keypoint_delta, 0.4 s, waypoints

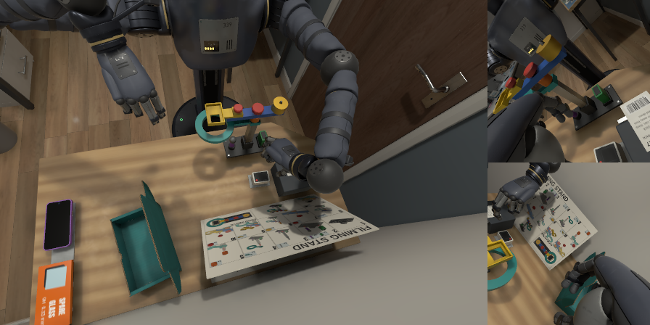R -157 452 302, 0 100 0, 56 0 -83, 35, tips 15 22 124, 24 72 125, 6 72 125, -10 40 66, -22 39 60. L 166 609 250, -17 99 2, 37 8 -93, 68, tips 15 -5 124, 24 -88 126, 6 -89 125, -10 -40 66, -21 -39 60. Base. Camera 784, 11 92 36, 99 -12 0

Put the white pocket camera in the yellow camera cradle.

R500500500498501503503501496t500500500i500500500m500500500r500500500l500500500 L491602495475494483509503503t500500500i500500500m500500500r500500499l500500500 B500500500
